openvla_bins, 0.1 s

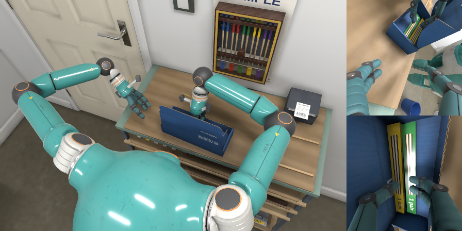R 88 49 1094, -6 78 63, 46 -54 71, 21, tips 0 -19 146, 12 18 147, -12 18 147. L -123 -22 1139, 63 73 26, -6 37 -93, 97, tips 0 58 145, 12 -56 147, -12 -56 147. Base. Camera 1855, -9 -55 -83

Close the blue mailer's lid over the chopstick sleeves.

138 117 122 144 130 120 139 128 121 128 128 133 128 128 134 128 128 128 128 128 128 128 197 128 128 128 128 128 128 128 128 128 128 128 128
